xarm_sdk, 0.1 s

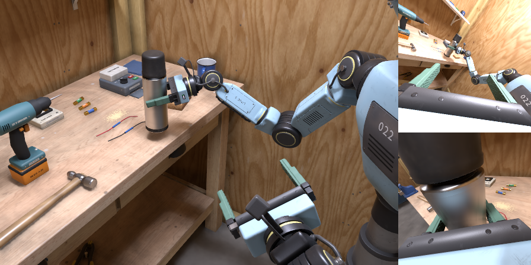R 548 -531 151, 97 -3 -22, -3 -100 0, 72. L 419 86 300, 2 -100 -7, -92 -5 40, 110. Camera 617 541 728, -18 -81 -56, -98 21 1
right.set_servo_cartesian([548.0, -531.1, 150.8, -179.7, -77.2, -2.2])
right.set_gripper_position(559)
left.set_servo_cartesian([418.8, 85.9, 300.0, 100.5, -66.1, -8.6])
left.set_gripper_position(850)

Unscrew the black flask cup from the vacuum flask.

right.set_servo_cartesian([538.5, -514.8, 152.9, -179.8, -77.2, -1.9])
right.set_gripper_position(483)
left.set_servo_cartesian([410.3, 75.7, 307.9, 109.6, -64.0, -16.6])
